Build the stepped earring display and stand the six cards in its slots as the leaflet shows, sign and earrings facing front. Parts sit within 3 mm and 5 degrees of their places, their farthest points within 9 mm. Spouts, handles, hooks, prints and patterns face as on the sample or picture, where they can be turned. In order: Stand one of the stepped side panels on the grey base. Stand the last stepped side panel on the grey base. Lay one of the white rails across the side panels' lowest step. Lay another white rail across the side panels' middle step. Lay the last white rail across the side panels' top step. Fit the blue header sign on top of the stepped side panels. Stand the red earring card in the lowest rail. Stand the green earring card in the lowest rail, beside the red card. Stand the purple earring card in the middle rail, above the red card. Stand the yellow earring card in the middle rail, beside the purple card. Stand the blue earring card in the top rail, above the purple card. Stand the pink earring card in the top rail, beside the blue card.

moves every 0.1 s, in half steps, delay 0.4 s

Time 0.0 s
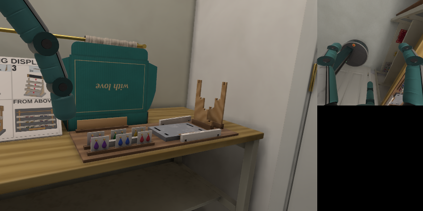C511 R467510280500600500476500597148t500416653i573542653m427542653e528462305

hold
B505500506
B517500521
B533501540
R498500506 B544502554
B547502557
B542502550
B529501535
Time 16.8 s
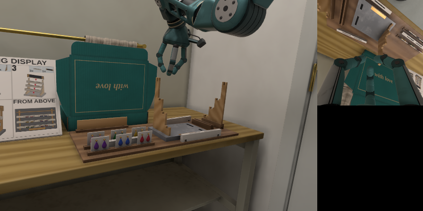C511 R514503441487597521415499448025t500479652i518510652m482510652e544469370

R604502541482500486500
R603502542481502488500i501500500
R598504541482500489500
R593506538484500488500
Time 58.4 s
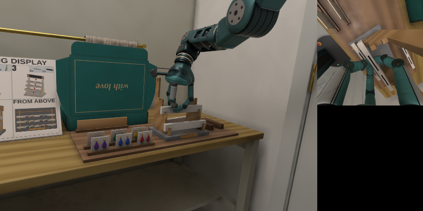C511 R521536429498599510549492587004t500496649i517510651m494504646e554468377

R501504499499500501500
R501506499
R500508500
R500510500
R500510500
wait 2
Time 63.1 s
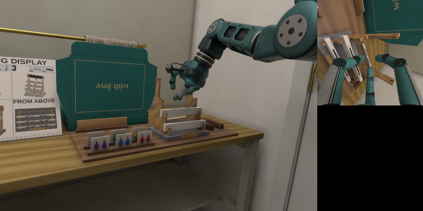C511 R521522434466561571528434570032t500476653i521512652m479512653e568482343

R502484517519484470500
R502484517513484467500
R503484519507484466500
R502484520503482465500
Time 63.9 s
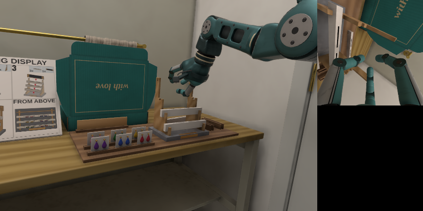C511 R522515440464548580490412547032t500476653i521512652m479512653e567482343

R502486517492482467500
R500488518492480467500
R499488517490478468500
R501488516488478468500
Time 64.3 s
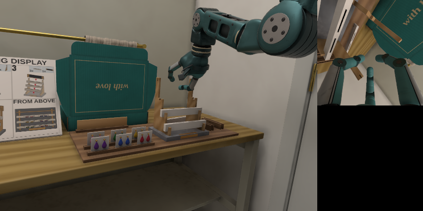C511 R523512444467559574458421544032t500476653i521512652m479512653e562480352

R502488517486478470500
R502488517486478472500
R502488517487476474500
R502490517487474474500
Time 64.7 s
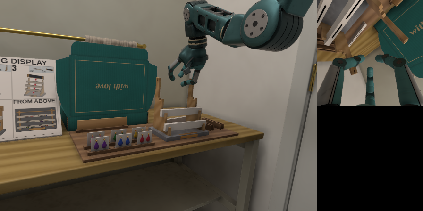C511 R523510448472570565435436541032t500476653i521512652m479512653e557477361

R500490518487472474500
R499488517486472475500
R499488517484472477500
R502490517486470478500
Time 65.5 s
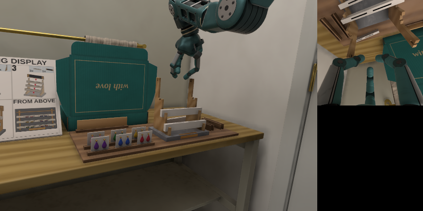C511 R524506454483590540405474519032t500476653i521512652m479512653e547466378

R500490518487466485500
R500490518488464487500
R503492519489464488500
R503492519489464488500
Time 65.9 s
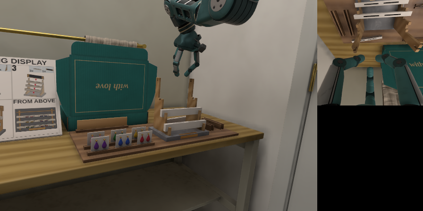C511 R524504457488595529401488501032t500476653i521512652m479512653e544459384

R502490520491464490500
R502490520490464492500
R502492520492464494500
R502492520493462493500
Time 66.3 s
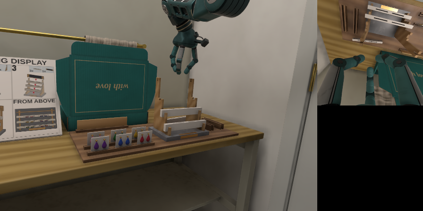C511 R525502461493598516403498474032t500476653i521512652m479512653e542454389

R502492517495462494500
R502492520495460497500
R502492520496460498500
R503494519497460497500
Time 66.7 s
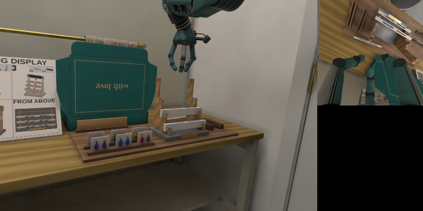C511 R525500465496600508414501450032t500476653i521512652m479512653e542450393

R503496519499462499500
R503496519499462499500
R502496517499466499500
R502500514500472500500
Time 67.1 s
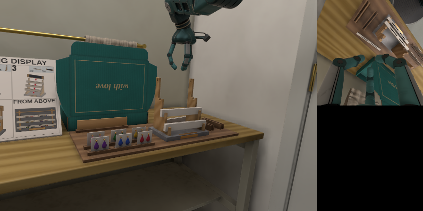C511 R526499469498600503431501427032t500476653i521512652m479512653e543448395

R501504510500480500500
R500504506500488500500
R500502503500494500500
hold
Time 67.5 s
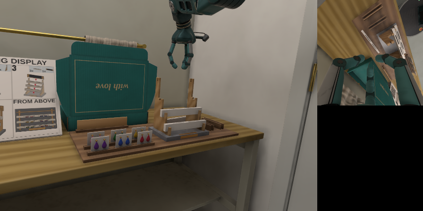C511 R526498472500600501453501412032t500476653i521512652m479512653e544447396

hold
hold
R499502499
R499510499e500512500
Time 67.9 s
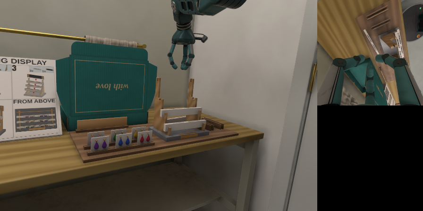C511 R527499474499600501463500407032t500476653i521512652m479512653e545447396

R500522500e500524500
R500534500e500536500
R500542500e500542500
R500550500e501546499
R500556500e501546499
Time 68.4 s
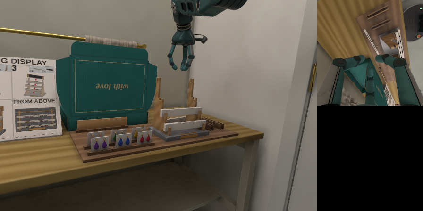C511 R526500474499600501463500407032t500476653i521512652m479512653e545448396

R500550500e500544500
R500546500e500544500
R500544500e500544500
R500542500e500544500
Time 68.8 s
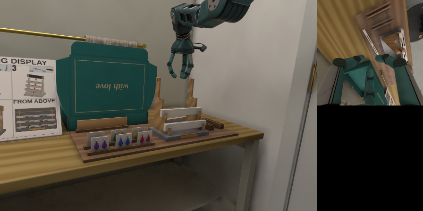C511 R526510474499600501463500407032t500476653i521512652m479512653e545456396

R500542500e500544500
R500544500e500544500
R500542500e500544500
R500544500e500544500
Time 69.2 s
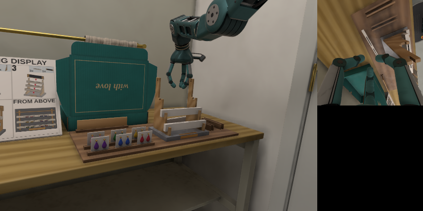C511 R527520474500600501463500407032t500476653i521512652m479512653e545465396

R500542500e500544500
R500544500e500544500
R500542500e500544500
R500542500e500544500
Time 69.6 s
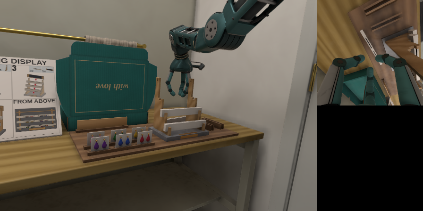C511 R527529474499600501463500407032t500476653i521512652m479512653e545475396

R500544500e500544500
R500544500e500544500
R500542500e500544500
R500536500e500544500
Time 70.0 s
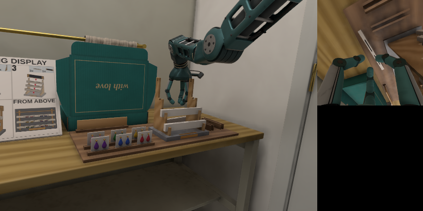C511 R527538474499600501463500407032t500476653i521512652m479512653e545484396

R500526500e500538500
R500514500
hold
hold
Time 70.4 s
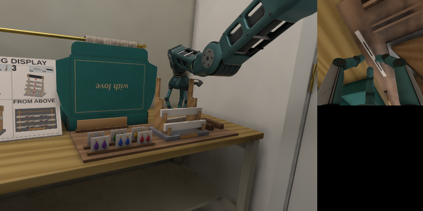C511 R527547474499600501463500407032t500476653i521512652m479512653e545493396

hold
hold
R500516500
R500532500t500502500i498499500m501499500
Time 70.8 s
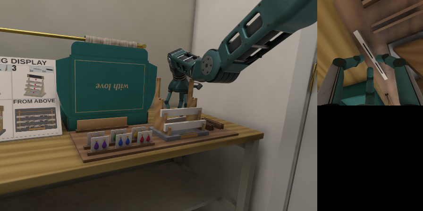C511 R526549474499600501463500407032t500476653i521512652m479512653e545498396

R500536500t500505498i495497498m506497498
R500530500t500502500i499499500m501499500
R500518500
hold
hold
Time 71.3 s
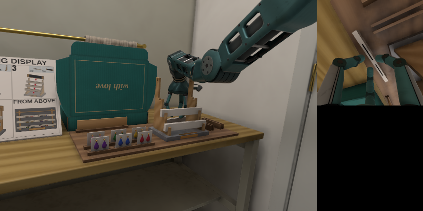C511 R527552474500600501463500407031t500476653i521512652m479512652e545498396

Rt500503500i498499500m502499500
Rt500506500i496498500m504498500
hold
Rt500506500i496498500m504498500
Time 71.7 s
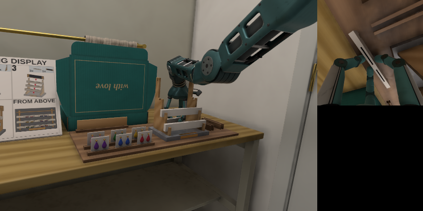C511 R527556474500600501463500407028t500478653i519511652m481511652e546498396

Rt500506500i496498500m504498500
Rt500506499i501500500m504498500
Rt500507499m504497500
Rt500501499m505497500
Rm505497500
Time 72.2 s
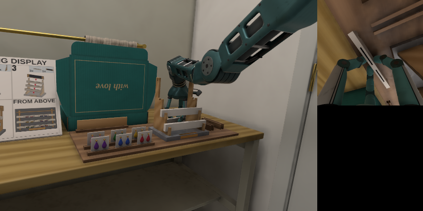C511 R527556474499600501463500407019t500484653i516509652m485509652e546498396

Rm505497500
Rm506497500
Rt500501500m503499499
Rt500513494i483490491m517490488
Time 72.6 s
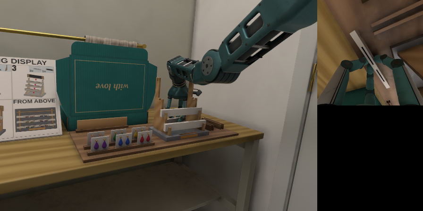C511 R527556474499600501463500407013t500489653i518510653m489507653e546498396

Rt500525485i468482478m530483473
Rt500530477i460477465m537479460
Rt500527479m536479462
Ri461478466m535480463
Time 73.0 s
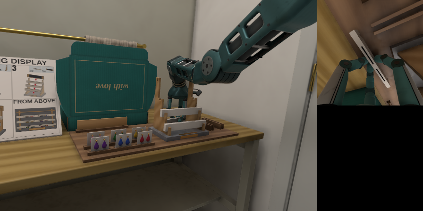C511 R527556474499600501463500407012t500487652i518511653m492505654e546498396

R500494500t500525481i462478467
R500488500
R500486500
R500486500
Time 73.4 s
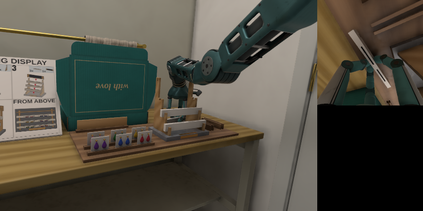C511 R526557474499600501463500407004t500494649i516509652m495503651e546498396

hold
hold
hold
hold
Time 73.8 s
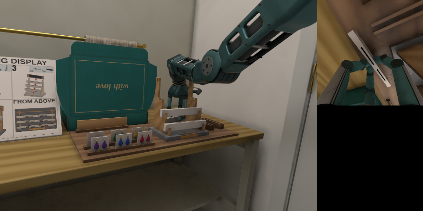C511 R526555474499600501463501407004t500494649i516509652m495503651e546498396

R500498500
hold
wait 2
R496490498
R492478497501502499500
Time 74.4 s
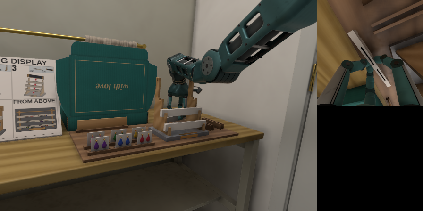C511 R527554474499600501463500407004t500494649i516509652m495503651e546498396

R483456493506504497500
R479438489509504498500
R481418479510506496500
R487404471512506495500
R495396464513506494500
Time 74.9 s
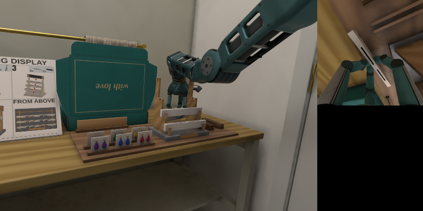C511 R526551474500600501463501407004t500494649i516509652m495503651e545498396

R502396460513504494500
R505400461512504495500
R506406462510504493500
R509418462507504493500
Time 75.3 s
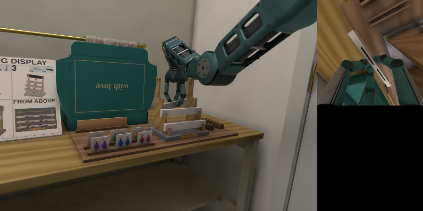C511 R522535470502600509459509409004t500494649i516509652m495503651e542500393

R511432461505506493500
R519456453500508494500
R527478446496508496500
R525502448493508498500
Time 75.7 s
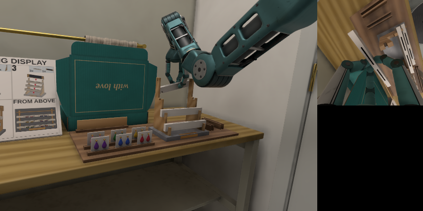C511 R523515462507598518457519412004t500494649i516509652m495503651e538501390

R519518456490506501500
R507534472487504504500
R496548487484502506500
R488558495480500510500
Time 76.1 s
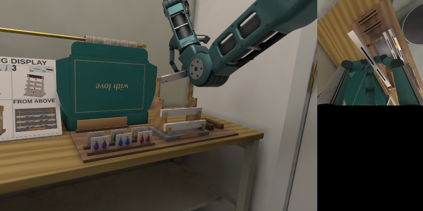C511 R527505453511597519453522414004t500494649i516509652m495503651e536501389

R483562496479498513500
R483554496479498513500
R485540495484500512500
R488524495488500508500
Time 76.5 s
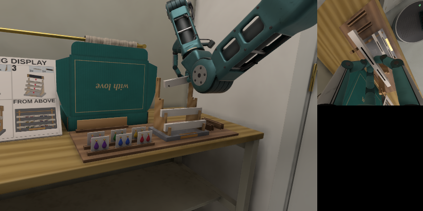C511 R529511446509599511450514414004t500494649i516509652m495503651e538505386

R493514498
R497504500499500501500
R500500500
hold
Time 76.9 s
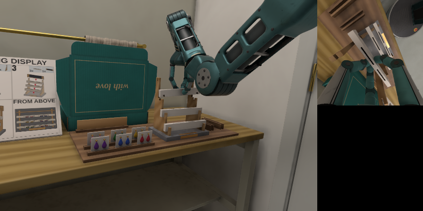C511 R525522445500600497450497413004t500494649i516509652m495503651e541506387

hold
hold
R500502500
R500508500
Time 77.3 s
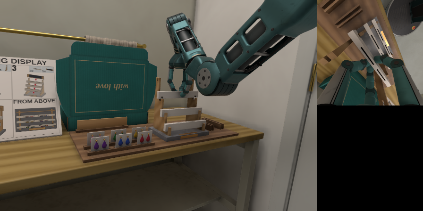C511 R524524444499600494450494413004t500494649i516509652m495503651e541506387

R500510500
R500510500
R500508500
R500510500
R500510500
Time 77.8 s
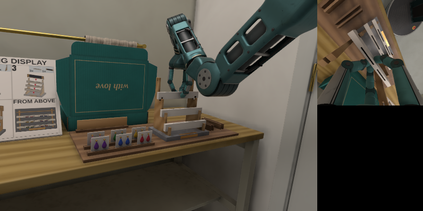C511 R524525444499600494450494413004t500494649i516509652m495503651e542506387

R500510500
R500510500
R501510499
R501510499
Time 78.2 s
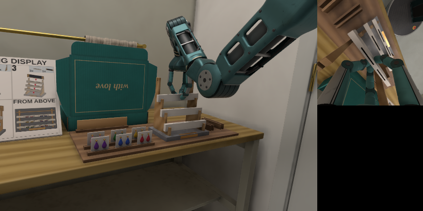C511 R524527444499600494450494413004t500494649i516509652m495503651e542507386

R501512499
R501514499
Rm535480464
hold
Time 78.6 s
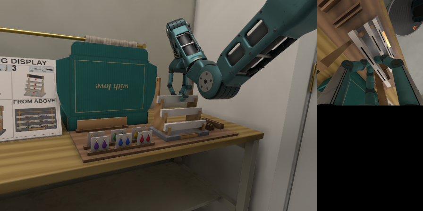C511 R524528444498600495451495413004t500494649i516509651m495503651e542508385

hold
R501506499500500500500
R500502500t500524482i462478468
R500502500t500516488i469482478m526485476
Rt500499498i486492493m506497493
Rt500487503i499500500m490506501
Rt500485504i501501501m487507502
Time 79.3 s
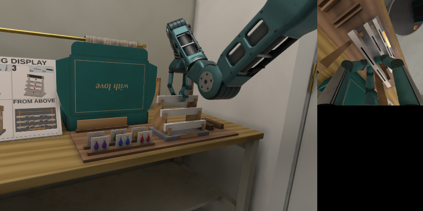C511 R524528444498600495451495413004t500494649i516509651m495503651e542508385

Rt500485505m486508503
Rt500493502
R500500500t500499500m498501500
R500498500t500502499
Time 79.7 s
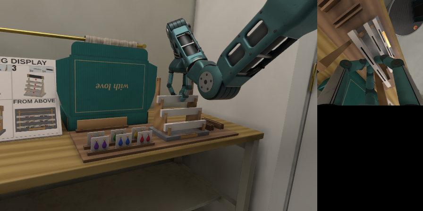C511 R524528444498600495451495413008t500491649i517510652m493504650e542508385

R500490500
R500480500
R500476500
R500478500
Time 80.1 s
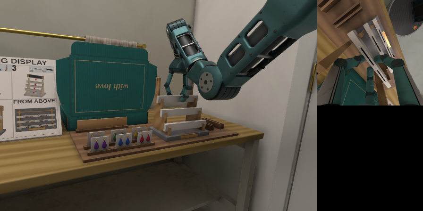C511 R524528444498600495451495413028t500478653i518510653m480512653e543508385

R500480500
R499484501
R496490504501502501500
R491494505503504503500
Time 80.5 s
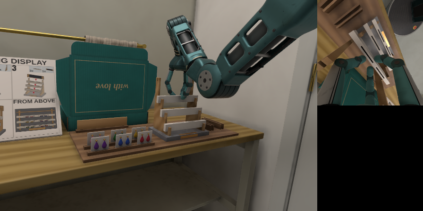C511 R524525444498600495450495413025t500479652i518510653m482511652e542507386

R488494508503504503500
R487492509501504504500
R481490512503508506500t500504499i494497498m505497498
R472486517505512509500t500501500i499500500m501499500
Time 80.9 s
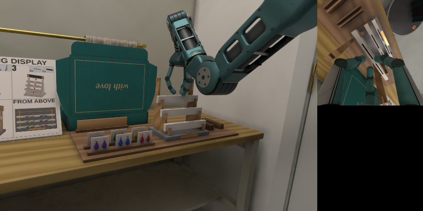C511 R524522445498600495450495413025t500479652i518510653m482511652e541505387

R458480525508516512500t500504498i493496497m506497497
R443472532509522516500t500499501i502501501m499501501
R432468532509526519500
R426470529510530520500
